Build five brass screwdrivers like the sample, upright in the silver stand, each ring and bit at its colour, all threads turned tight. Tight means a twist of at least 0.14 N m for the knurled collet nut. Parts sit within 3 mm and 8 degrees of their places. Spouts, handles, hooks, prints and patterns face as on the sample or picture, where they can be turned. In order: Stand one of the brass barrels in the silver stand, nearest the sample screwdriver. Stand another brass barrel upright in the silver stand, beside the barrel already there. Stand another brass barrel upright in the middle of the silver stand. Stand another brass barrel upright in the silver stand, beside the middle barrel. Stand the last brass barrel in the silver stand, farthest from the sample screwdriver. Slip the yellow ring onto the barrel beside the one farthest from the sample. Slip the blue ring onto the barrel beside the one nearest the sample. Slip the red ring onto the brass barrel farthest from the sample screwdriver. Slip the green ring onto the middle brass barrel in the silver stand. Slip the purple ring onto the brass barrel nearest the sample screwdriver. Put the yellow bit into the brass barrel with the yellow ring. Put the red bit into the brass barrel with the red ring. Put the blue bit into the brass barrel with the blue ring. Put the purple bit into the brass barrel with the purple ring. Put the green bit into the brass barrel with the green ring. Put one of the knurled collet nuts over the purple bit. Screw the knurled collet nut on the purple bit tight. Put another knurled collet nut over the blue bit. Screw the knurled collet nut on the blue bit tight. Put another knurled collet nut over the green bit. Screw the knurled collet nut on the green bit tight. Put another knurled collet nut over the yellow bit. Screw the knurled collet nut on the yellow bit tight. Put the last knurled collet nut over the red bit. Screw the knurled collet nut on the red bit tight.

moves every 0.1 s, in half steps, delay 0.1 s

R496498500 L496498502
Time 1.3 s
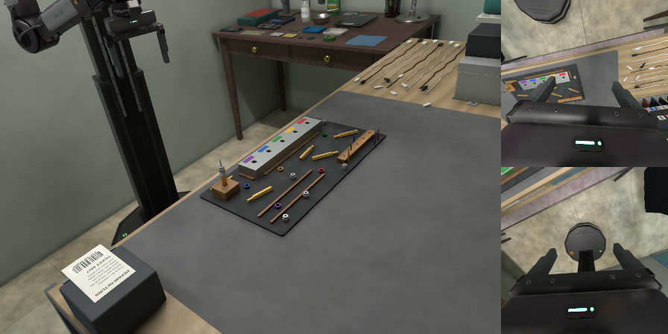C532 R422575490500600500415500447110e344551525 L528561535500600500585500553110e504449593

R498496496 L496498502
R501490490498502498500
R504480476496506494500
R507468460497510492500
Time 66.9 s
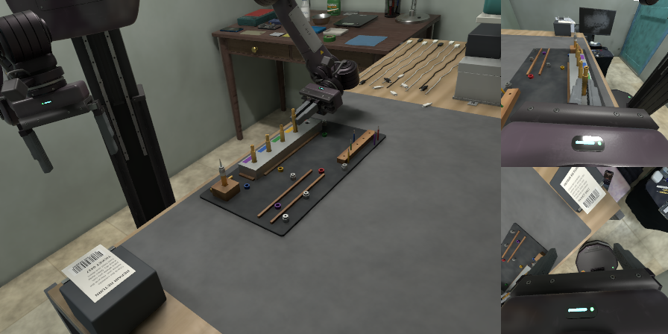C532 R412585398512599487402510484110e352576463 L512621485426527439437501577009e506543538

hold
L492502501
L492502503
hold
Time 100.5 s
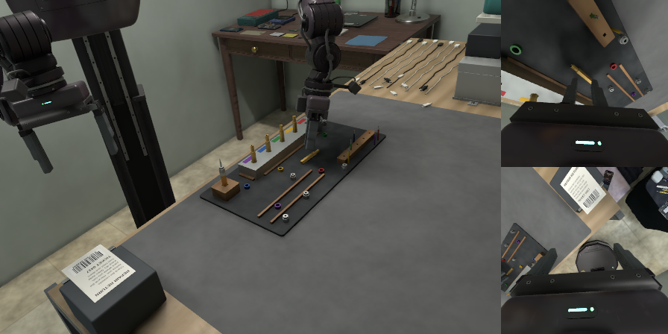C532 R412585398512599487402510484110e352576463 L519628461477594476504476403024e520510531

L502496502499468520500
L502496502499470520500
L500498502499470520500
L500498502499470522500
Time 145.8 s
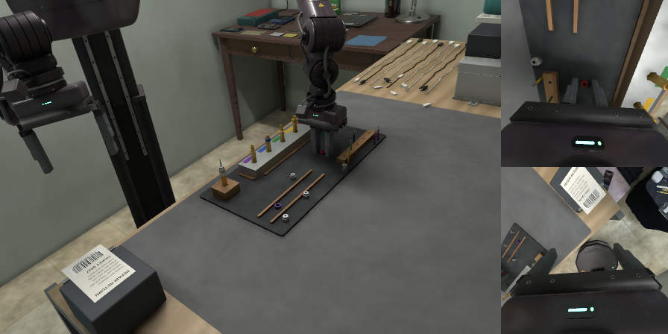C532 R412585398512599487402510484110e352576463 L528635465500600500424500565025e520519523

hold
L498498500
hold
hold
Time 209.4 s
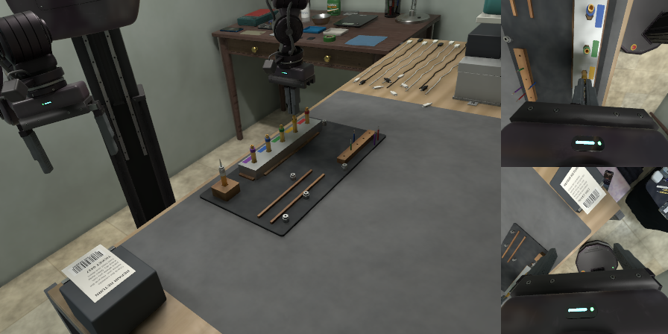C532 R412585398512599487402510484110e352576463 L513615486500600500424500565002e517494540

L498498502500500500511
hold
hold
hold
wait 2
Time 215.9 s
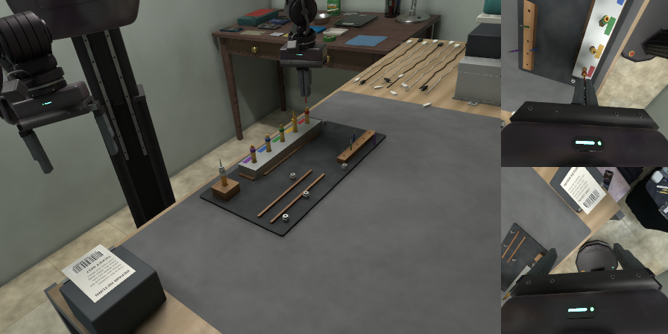C532 R412585398512599487402509484110e352576463 L522608496500600500410500544002e512483545

hold
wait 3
L498500500
L498504500
L498506502
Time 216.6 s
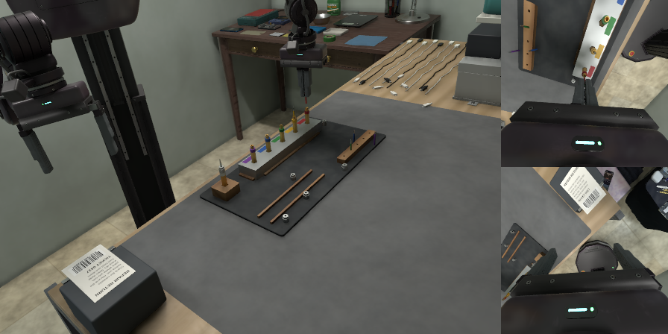C532 R412585398512599487402510484110e352576463 L522608496500600500410500544002e512483545

L498506502
L498508502
L498508502
L498508500
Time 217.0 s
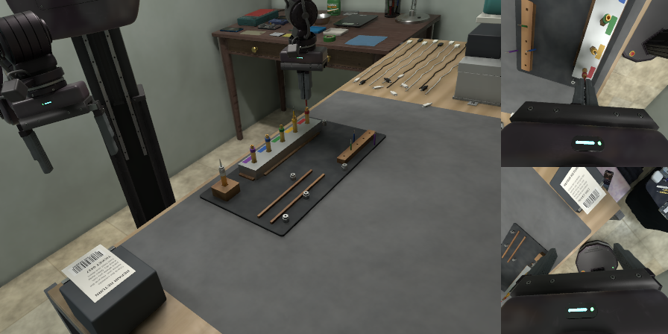C532 R412585398512599487402510484110e352576463 L522610496500600500410500544002e512484545

L496508500
L496508502
L498508502
L498510502
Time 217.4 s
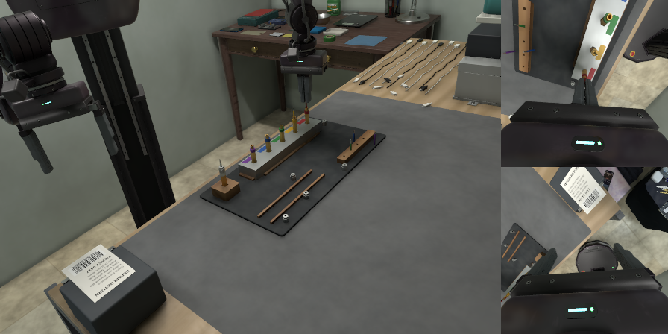C532 R412585398512599487402510484110e352576463 L522613496500600500410500544002e513485544

L498510502
L498508502
L498504500
L498502500
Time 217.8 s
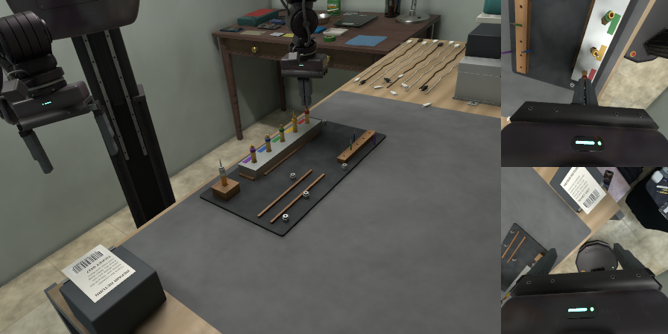C532 R412585398512599487402510484110e352576463 L522615496500600500410500544002e514487543

hold
hold
hold
L496498502500498500512
hold
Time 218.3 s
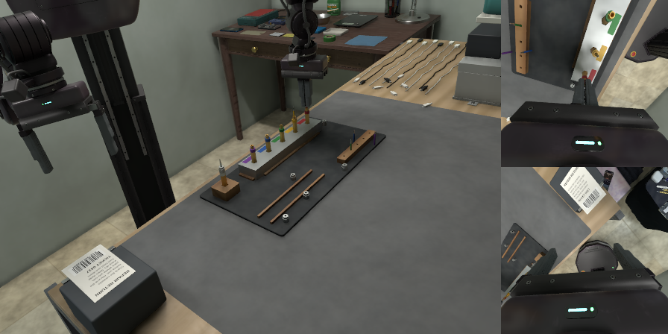C532 R412585398512599487402510484110e352576463 L522615496500600500410500544002e514487543

L498498502500500500500
hold
hold
hold
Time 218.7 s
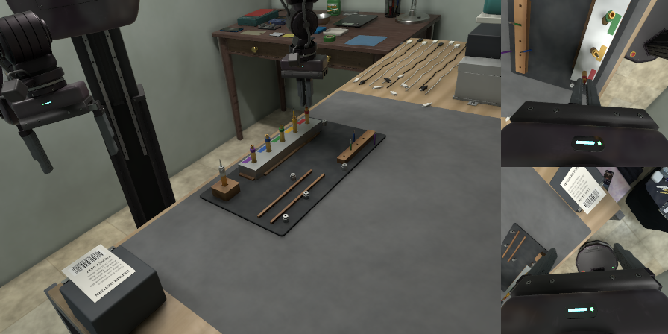C532 R412585398512599487402510484110e352576463 L522615496500600500410500543013e514487543

L498494500
L498486500
L498472500
L502458500
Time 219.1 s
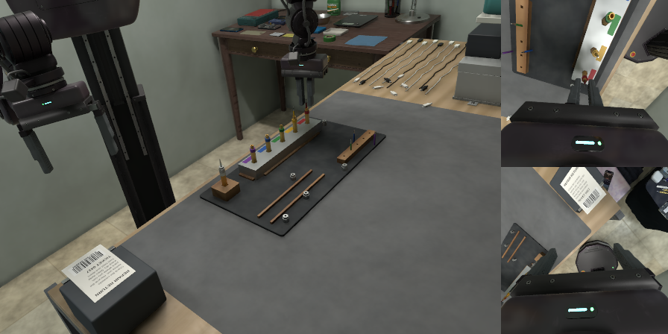C532 R412585398512599487402510484110e352576463 L522614496500600500410500543014e514487543

L511462491500498500503
L526478476500496500500
L543502461500496500500
L555524451500496500500
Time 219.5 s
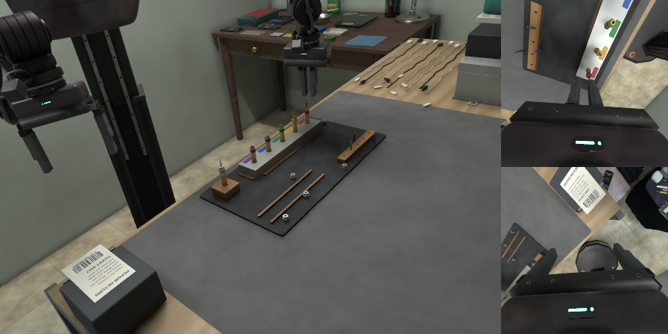C532 R412585398512598487402510484110e352576463 L525607493500600500409500542014e513484544

L559538448500496500500
L562542446500496500500
L557542450500496498500
L553542453500494498500
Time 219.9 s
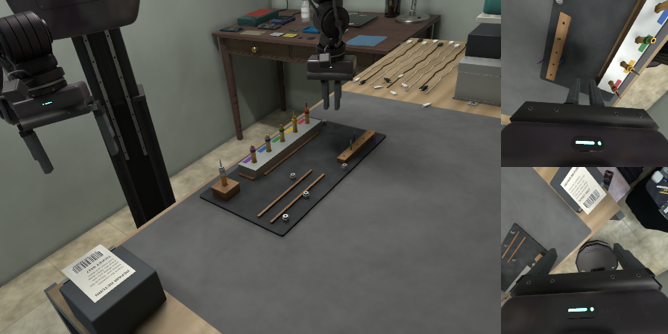C532 R412585398512599487402510484110e352576463 L539615481499600500408499539017e518499537

L540536464
L525524478500498498500
L513512489500498498500
hold
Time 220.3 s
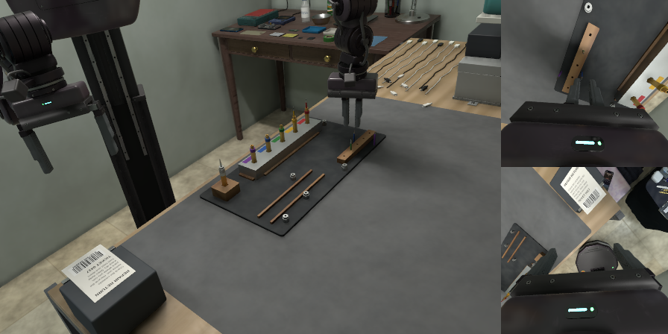C532 R412585398512599487402510484110e352576463 L548623473500600501407499536017e520513528

hold
hold
hold
hold
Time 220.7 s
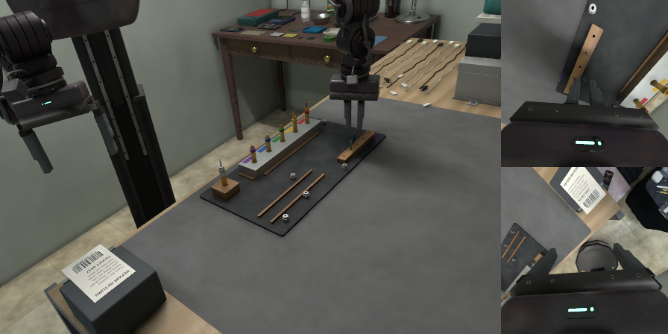C532 R412585398512599487402510484110e352576463 L549624473500600501407500536017e520514528

L498504500498500500500
L498512502
L498520502
L498522502
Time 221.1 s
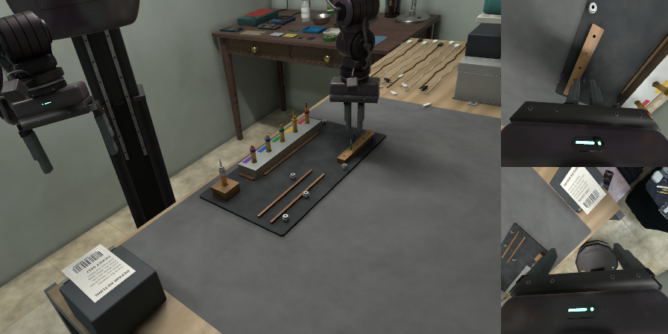C532 R412585398512599487402510484110e352576463 L549626473500600500407500536017e520514528

L498518502
L496512500
L498504500
L498500502
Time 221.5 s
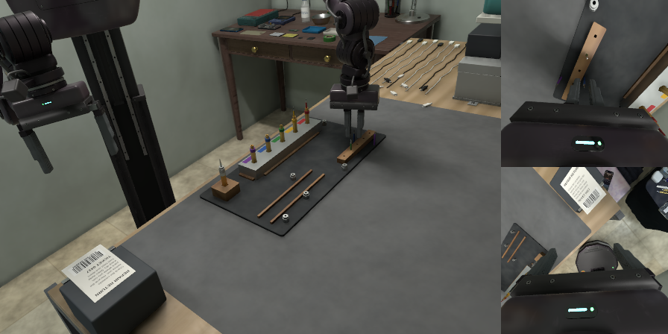C532 R412585398512599487402510484110e352576463 L549630472500600500407500536017e520517526

hold
L498498502500500500483
hold
L496496500
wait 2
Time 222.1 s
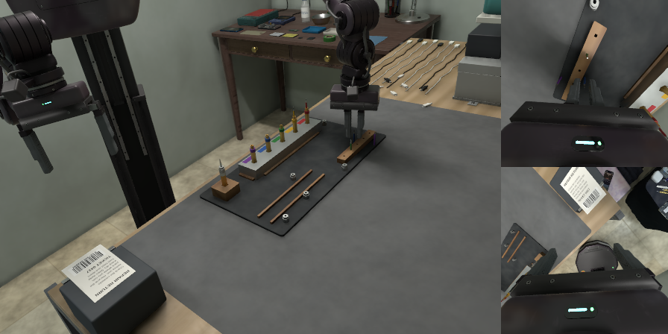C532 R412585398512599487402510484110e352576463 L549630473500600500407500536011e520517526

hold
hold
hold
L496488502
L488476499
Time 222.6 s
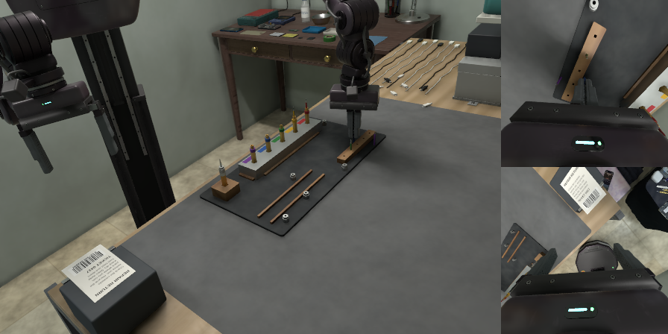C532 R412585398512599487402510484110e352576463 L549630472500600500407500536002e520517526

L468464496500502500500
L442456492500504500500
L420456491500504500500
L407460488500504500500
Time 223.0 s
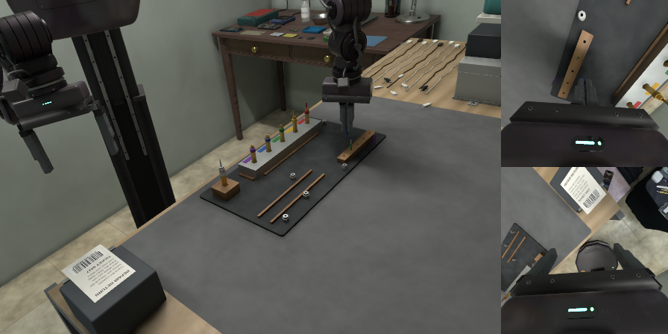C532 R412585398512599487402510484110e352576463 L542623471500600500407500537002e520512529

L401464486500504500500
L399466486
L399468486500502500500
L397468483500504502500
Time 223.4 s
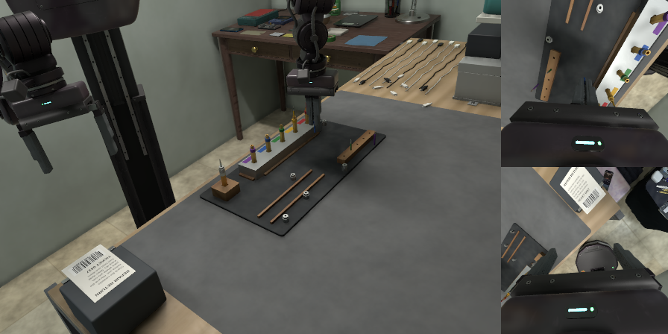C532 R412585398512599487402510484110e352576463 L521615468500600500408501539002e520507532

L399472484500504502500
L407476486500504500500
L430484492500504500500
L456492495
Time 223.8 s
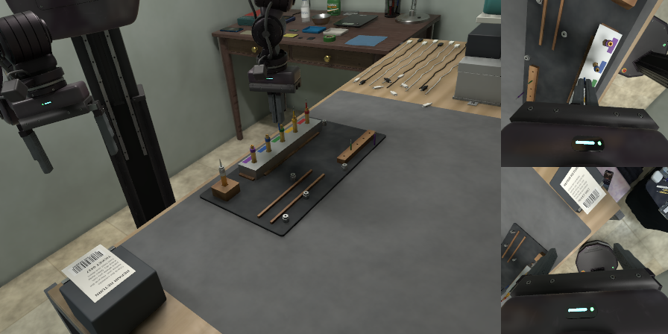C532 R412585398512599487402510484110e352576463 L499609465500600499409500542002e520510529

L478496499500502500500
L494498500
hold
hold
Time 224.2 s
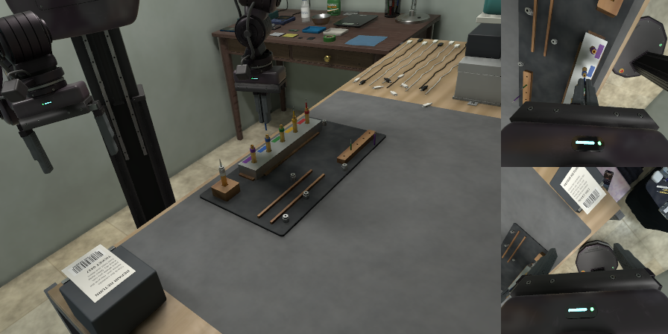C532 R412585398512599487402510484110e352576463 L494608464500600500410500544002e520513528

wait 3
L496500502
L496502502
L498504500
L498506500
